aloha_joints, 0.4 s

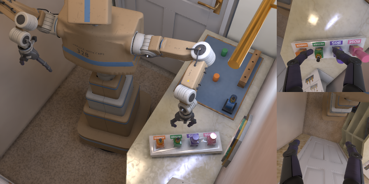R joints 158 28 -112 111 -84 59 75, 281 -226 1210, 0 0 -100, 0 100 0, 126, tips 0 -74 146, 0 74 147. L joints -15 116 6 107 -70 20 43, 295 528 989, 2 -1 -100, -30 95 -1, 54, tips 0 36 146, 0 -35 146. Torso joints 507. Base. Camera 976 529 2571, -45 -15 -88, -28 96 -2
[-0.260, 2.023, 0.099, 1.861, -1.225, 0.352, 0.748, 0.43, 0.000, 0.036, 0.146, 0.000, -0.035, 0.146, 2.766, 0.485, -1.949, 1.945, -1.458, 1.024, 1.310, 1.00, 0.000, -0.074, 0.146, 0.000, 0.074, 0.147, 0.507, 0.000, 0.000, 0.000]

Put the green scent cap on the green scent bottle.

[0.306, 2.057, -0.633, 1.800, -1.153, 0.383, 0.728, 0.43, 0.000, 0.036, 0.146, 0.000, -0.035, 0.146, 2.769, 0.481, -1.952, 1.938, -1.462, 1.027, 1.302, 1.00, 0.000, -0.074, 0.146, 0.000, 0.074, 0.147, 0.506, 0.000, 0.000, 0.000]
